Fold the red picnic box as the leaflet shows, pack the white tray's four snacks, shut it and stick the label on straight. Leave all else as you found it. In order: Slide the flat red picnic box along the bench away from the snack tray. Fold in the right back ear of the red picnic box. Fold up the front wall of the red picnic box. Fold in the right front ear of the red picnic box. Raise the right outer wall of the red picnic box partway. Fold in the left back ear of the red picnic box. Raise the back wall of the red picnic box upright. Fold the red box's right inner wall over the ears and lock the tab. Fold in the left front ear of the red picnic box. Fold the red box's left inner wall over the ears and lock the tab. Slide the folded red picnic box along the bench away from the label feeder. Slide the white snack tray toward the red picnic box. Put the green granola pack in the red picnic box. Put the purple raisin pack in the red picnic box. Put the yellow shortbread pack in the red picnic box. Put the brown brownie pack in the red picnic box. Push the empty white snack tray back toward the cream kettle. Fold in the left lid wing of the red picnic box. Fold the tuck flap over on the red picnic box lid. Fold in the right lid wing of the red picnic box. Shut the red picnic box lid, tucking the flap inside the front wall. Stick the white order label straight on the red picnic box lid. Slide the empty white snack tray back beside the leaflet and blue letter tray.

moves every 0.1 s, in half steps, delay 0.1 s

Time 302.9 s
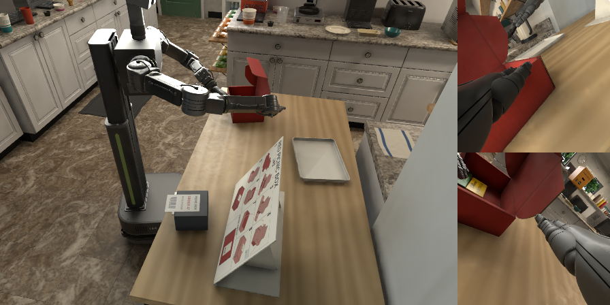C540 R555699547507598519536479591025t547587562i523620581m504629585r485620585l467603571e475649498 L498719597515591462414531541026t547413562i522378579m503371585r485378581l467395570e445695695

R471500533501488498500 Li501501502r500501501
R453500508500484500500e484494478 Li501501502r500503504e498504499
R438502497500486500500 Li501502503m500501502r500504505l499501500
R429502503 Li500505506m500502502
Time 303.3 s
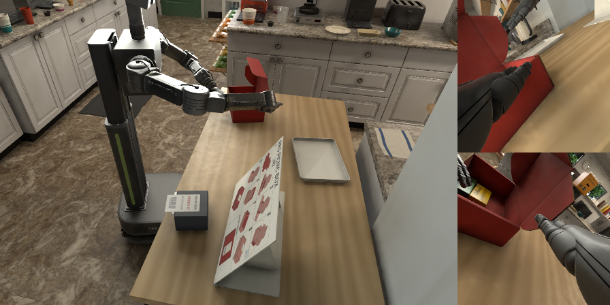C540 R551699552507598520530479593025t547587562i522620581m504629585r485620585l467603571e475649497 L498720598516591462415532541027t547413562i523376577m504370584r485377579l467396571e445695695

R428502517500502500500i501500500 Li500506507m500503503r500503505l498501500
R430502531499508502500 Lm500503504r500502503l498500500
R436498545500514500500 Li500505506m500502502l498499499
R441496554500520500500i504500501e477470481 Lm500501501r499503504
